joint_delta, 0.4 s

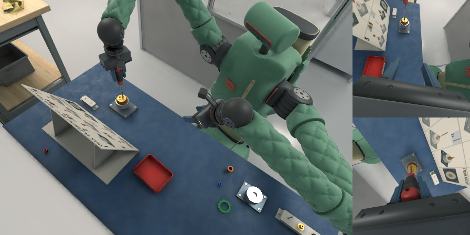R joints -14 140 24 115 136 -73 131, 629 -318 232, 0 0 -100, 100 -9 0, 33. L joints 104 49 -71 125 -58 67 -9, 548 32 270, 0 -67 -75, -100 0 0, 58. Torso joints 455. Base. Camera 936 283 900, -43 -36 -82, -73 68 8

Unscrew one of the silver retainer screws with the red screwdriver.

R494490510502491493508467 L501500500500500500500500 B500500500
